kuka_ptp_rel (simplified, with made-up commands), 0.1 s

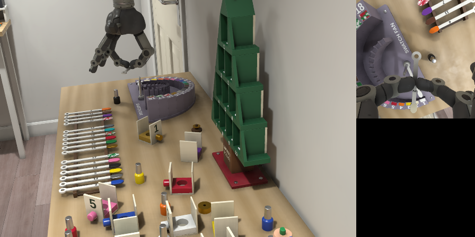R joints -16 60 -14 64 -5 69 -138, 752 99 112, -2 0 -100, -49 87 1, 1, tips 0 -14 158, 30 106 171, 0 10 160, -30 108 170. Torso joints 817. Camera -6 -944 513, 61 68 -41, 72 -69 -6

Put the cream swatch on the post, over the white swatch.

PTP_REL {A1 0.84, A2 2.96, A3 1.03, A4 -5.51, A5 -1.78, A6 2.31, A7 -4.42}
GRIP(0.0)
